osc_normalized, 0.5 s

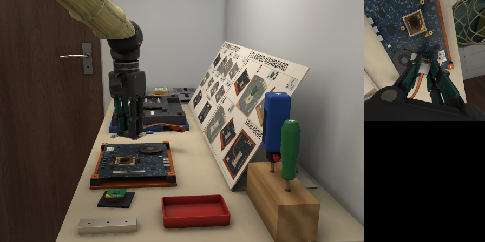R 524 216 84, 1 2 -100, -95 30 -1, 23. Base. Camera 874 -703 365, -22 94 -26, 97 23 0

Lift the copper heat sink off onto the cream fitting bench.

[-0.076, 0.340, -0.004, 0.024, -0.011, -0.556, 1.00, 0.000, 0.000, 0.000]
